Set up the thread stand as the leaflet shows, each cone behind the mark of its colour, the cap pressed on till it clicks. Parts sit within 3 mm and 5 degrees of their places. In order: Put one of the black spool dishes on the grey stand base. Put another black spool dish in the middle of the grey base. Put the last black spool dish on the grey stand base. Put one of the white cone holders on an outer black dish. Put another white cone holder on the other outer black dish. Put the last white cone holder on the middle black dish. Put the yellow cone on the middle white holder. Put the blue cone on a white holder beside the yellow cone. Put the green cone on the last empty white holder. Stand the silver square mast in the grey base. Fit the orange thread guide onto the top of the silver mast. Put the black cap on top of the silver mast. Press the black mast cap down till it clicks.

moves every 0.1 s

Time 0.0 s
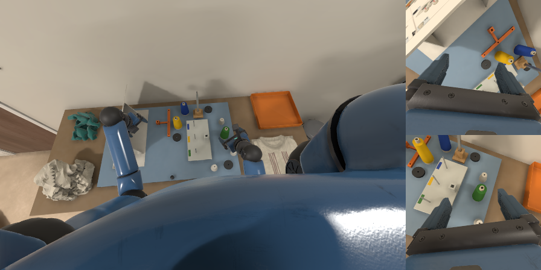C565 R533683335477569569583476551094e553640215 L417678340499595530569479569094e440650250

hold
R499495499 L499496500
R498488498499499500500 L499490500500499500500
R491483492497494499500 L498489500501492497500
R481481484494488497486 L498491500501484493500
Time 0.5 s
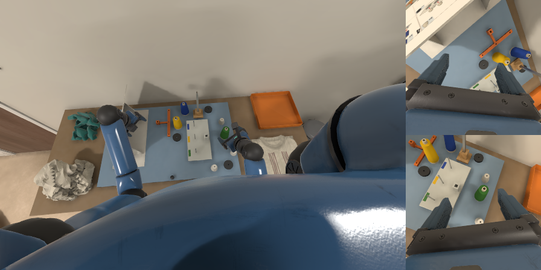C565 R532679333475571566581477555094e553639215 L417675339499595531565477572094e439650251

R471484476492481496500 L497492500501475490500
R465489470490476496500 L496491500502467487500
R461493466489473497500 L496491500502463485500
R460494464489470498500 L495491500502462484500
R460494464490469499500 L494492500501461484500
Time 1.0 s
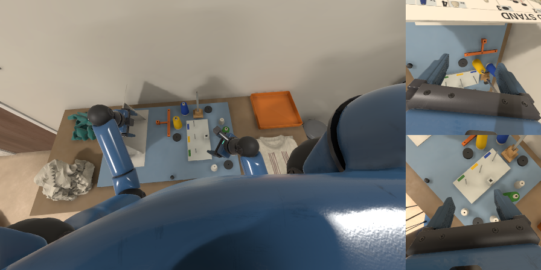C565 R511672315455583533541486590080e562642221 L414670340504593535497465594094e438649252

R460493464490470501500 L495493500501461483500
R463496466491473502500 L495493501501462482500
R468500470494477503500 L494494500500462482500
R476505478495483504500 L494494500499462482500
R486510487496489503500 L495494500499463482500
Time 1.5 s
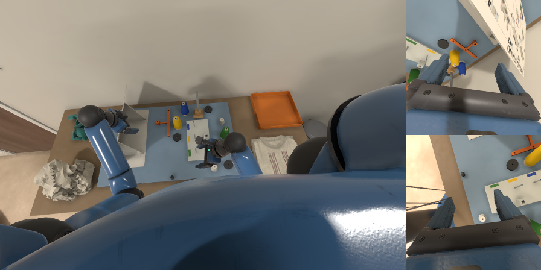C565 R495673299445583502501499600080e566646232 L411666340508591540426479563094e436649252

R494510494498494502500 L495494500499463481500
L494495499499463480500
R500501499500499500500 L494495499499463480500
L494495500498463480500
L494495500498464480500
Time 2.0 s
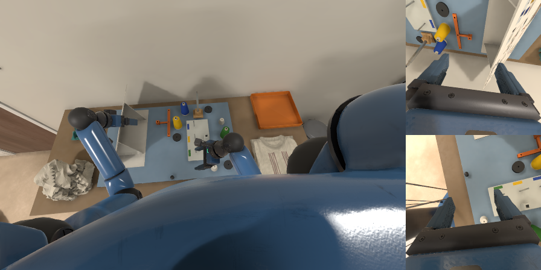C565 R494675298444583499497500600080e566646233 L408663340512589545401514498094e434649252

L494496500497464479500
L494496500497464479500
L494496500497464479500
L494496500497465478500
R500499500 L494495500496465477500
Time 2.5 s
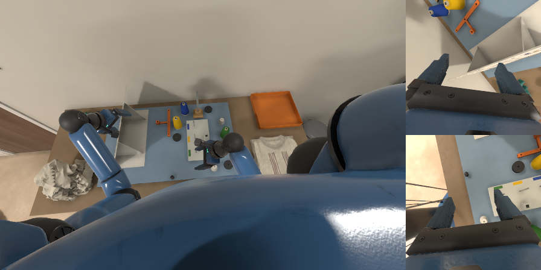C565 R494675298444583499497500600080e566646233 L405661340515586549432545443094e433649251

L493495500496465477500
L493495500495465477500
L494496500495466476500
R500500500 L493495500495466476500
L493495500494466476500
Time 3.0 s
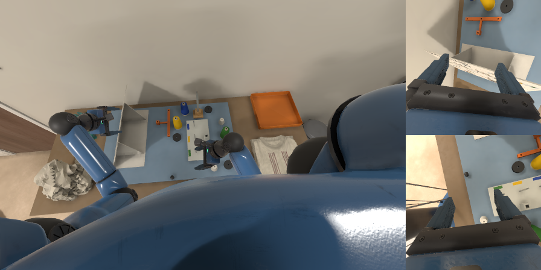C565 R494674298444583499497500600080e566646233 L401659339520582553505553416094e431649251

L493495500494467476500
L493495499494467475500
L492495499493467475500
L491497500493468475500
L492499500494470476500
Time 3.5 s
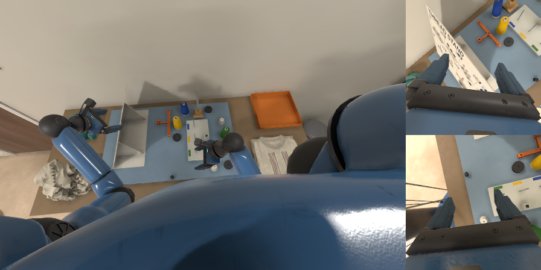C565 R494674298444583499497500600080e566646233 L397656339524579557574524437094e428648252

L494501500494475480500
L497503500495482485500
L499503500498489491500
hold
hold
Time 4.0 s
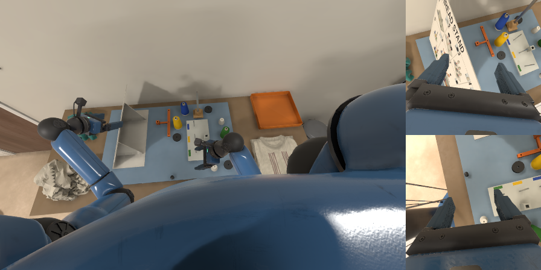C565 R494674298444583499497500600080e566646233 L395658339525576559592500461094e428648251

hold
hold
B500496498
B500487494
B500474488
B500462483
